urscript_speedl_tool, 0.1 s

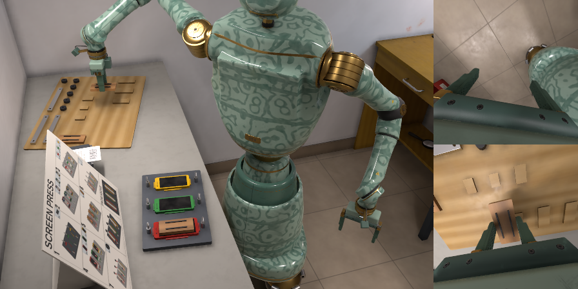R -442 837 1453, 0 100 0, -5 0 100, 43. L 514 1217 1037, 0 100 -1, -87 0 49, 110. Base. Camera 1744, 0 61 79, 100 0 0

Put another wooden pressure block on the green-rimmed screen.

speedl(in_tool([-0.106, -0.259, 0.006, 0.00, 0.00, 0.00]), a=5) # right
rq_move(164) # right
speedl(in_tool([0.000, 0.000, 0.000, 0.00, 0.00, 0.00]), a=5) # left
rq_move(0) # left
set_base([0.000, 0.000, 0.00])
